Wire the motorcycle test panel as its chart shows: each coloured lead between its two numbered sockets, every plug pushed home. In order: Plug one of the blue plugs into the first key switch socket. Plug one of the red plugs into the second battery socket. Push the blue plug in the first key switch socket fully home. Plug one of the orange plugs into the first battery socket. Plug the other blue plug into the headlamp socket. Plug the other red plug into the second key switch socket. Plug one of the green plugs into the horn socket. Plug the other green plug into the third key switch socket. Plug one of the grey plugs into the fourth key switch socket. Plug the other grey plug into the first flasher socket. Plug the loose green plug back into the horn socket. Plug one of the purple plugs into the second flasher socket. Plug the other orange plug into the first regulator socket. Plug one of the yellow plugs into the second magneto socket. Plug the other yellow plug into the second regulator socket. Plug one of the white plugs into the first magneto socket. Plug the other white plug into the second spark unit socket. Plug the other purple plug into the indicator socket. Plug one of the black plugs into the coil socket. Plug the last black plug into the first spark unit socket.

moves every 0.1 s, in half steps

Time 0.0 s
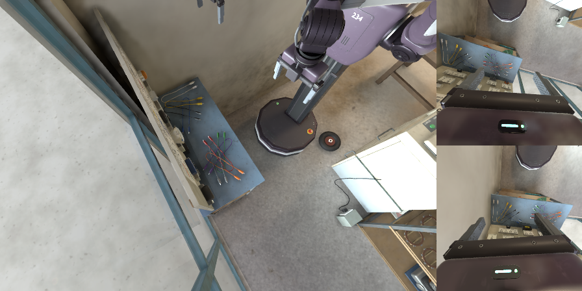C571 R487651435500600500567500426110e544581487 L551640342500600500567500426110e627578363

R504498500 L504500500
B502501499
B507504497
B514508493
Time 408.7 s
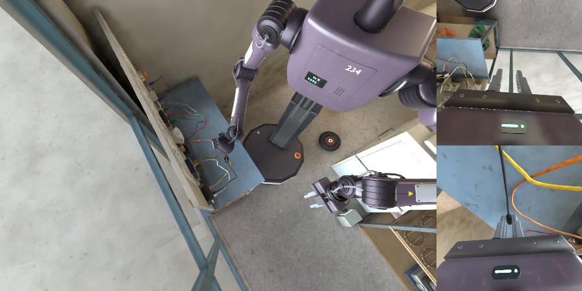C571 R494773351487588546403500474011e524695405 L581714263474596487546500411030e672638266

R509418459500460500500
R513428447498446499500
R515442441498438499500
R516448437498434499500
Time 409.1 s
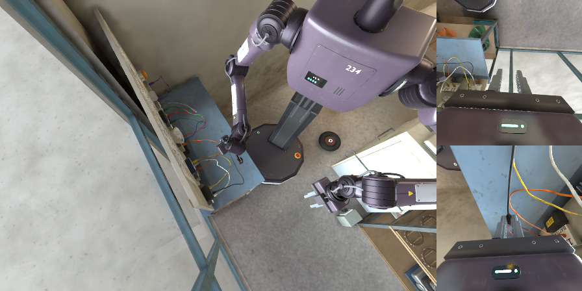C571 R496758338470588536423500436011e514691407 L581714263474596487546500411030e672638266

R515448438498434499500
R515448438498434499500
R514450440500434497500
R505450441500434497500e487496490
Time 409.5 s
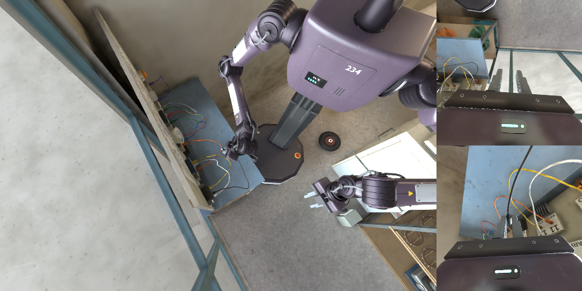C571 R499748326458589519459500409011e507688404 L581714263474596487546500411030e672638266

R494450442500434500500e491496495
R481454445499436502500
R470456447499436502500
R458456450499434502500
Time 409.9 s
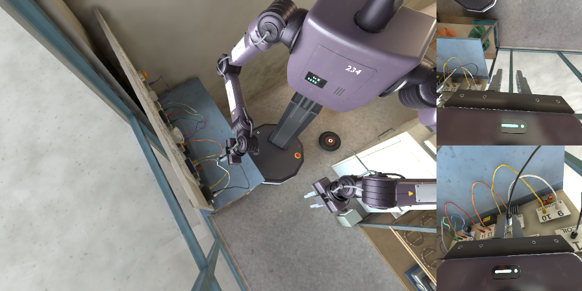C571 R494736311454588493514500401011e505687404 L581714262474596487546500411030e672638266

R450458454498436503500
R443468453498448503500
R440480456499462502500
R449494468499480502500
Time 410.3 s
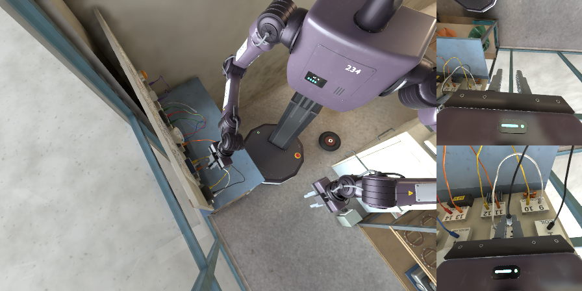C571 R482731301458588477548500412011e511691404 L581714263474596487546500411030e672638266

R465500480
R482500491499498502500
hold
R499498504500500500500
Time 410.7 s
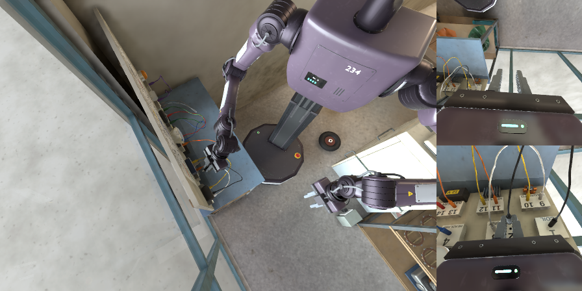C571 R478731299458587476549500413011e512691402 L581714263474596487546500411030e672638266

hold
hold
hold
hold
hold
